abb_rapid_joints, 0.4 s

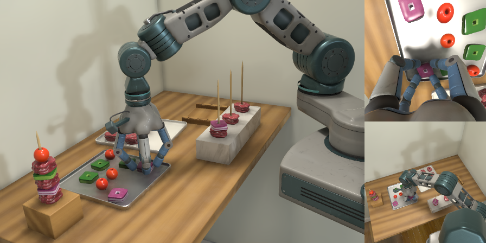R joints 26 -84 42 82 0 57 91, 449 319 25, 0 0 -100, 84 -54 0, 38, tips 0 -28 157, 29 0 157, 0 29 157, -28 0 157. Torso joints 511. Base. Camera -252 828 507, 68 -62 -40, -69 -72 -5
MoveAbsJ [26.0,-84.4,42.0,81.7,-0.3,56.5,91.3], vmax, fine, tool0;
g_MoveTo 37.9;
Set_thumb [0.0,-28.0,156.9];
Set_index [28.8,0.0,157.0];
Set_middle [0.0,28.9,156.9];
Set_ring [-28.0,0.0,157.0];
Set_torso [510.8];
Set_base [0.0,0.0,0.0];

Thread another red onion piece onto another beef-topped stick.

MoveAbsJ [26.8,-84.5,33.5,81.2,-0.4,65.3,91.5], vmax, fine, tool0;
g_MoveTo 22.9;
Set_thumb [0.0,-25.5,156.1];
Set_index [23.3,0.0,155.0];
Set_middle [0.0,23.5,155.0];
Set_ring [-22.9,0.0,155.1];
Set_base [0.3,0.0,0.0];
